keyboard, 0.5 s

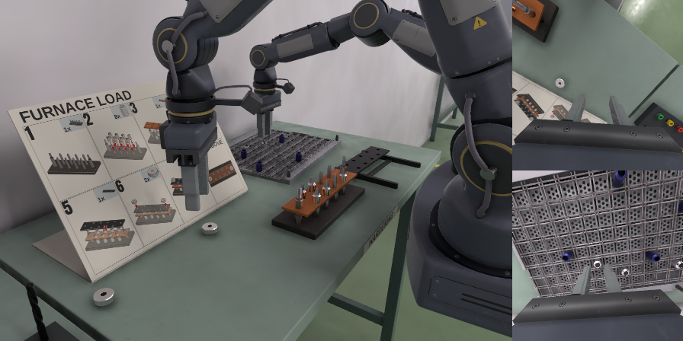R 24 362 1159, 0 100 0, -58 0 -81, 25. L -92 272 549, 0 100 0, -13 0 -99, 44. Base. Camera 418, 0 39 92, 100 1 0

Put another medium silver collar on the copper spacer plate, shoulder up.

R> f29 w1 x25
